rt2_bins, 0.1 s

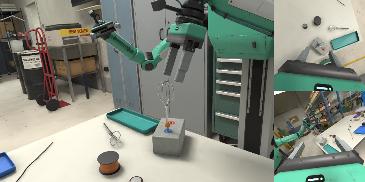R 619 -346 331, 30 95 -7, 91 -31 -27, 110. L 703 149 212, 31 -15 -94, -40 -92 1, 69. Camera 1069 521 329, -53 -79 -29, -81 58 -9

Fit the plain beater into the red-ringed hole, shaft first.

0 128 128 128 128 128 128 0 121 132 122 119 114 120 73
